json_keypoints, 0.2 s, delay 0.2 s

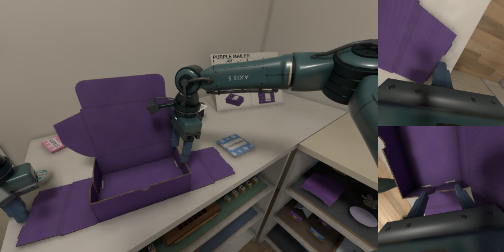R 488 -103 81, 0 15 -99, 99 14 3, 63. L 435 291 15, -1 3 -100, -43 90 3, 0. Base. Camera 114 -24 395, 82 -24 -52, -27 -96 0
{"right": {"points": [488.0, -121.5, 199.2, 447.1, -108.8, 79.6, 529.6, -97.1, 81.7]}, "left": {"points": [436.3, 286.6, 134.8, 431.1, 299.5, 15.2, 439.7, 281.5, 14.6]}, "base": [0.0, 0.0, 0.000]}

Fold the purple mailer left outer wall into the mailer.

{"right": {"points": [488.6, -121.7, 180.8, 443.6, -110.9, 62.1, 528.4, -98.5, 61.9]}, "left": {"points": [436.6, 295.4, 174.4, 434.0, 284.3, 54.5, 442.6, 266.6, 57.6]}, "base": [-0.1, -0.1, 0.000]}
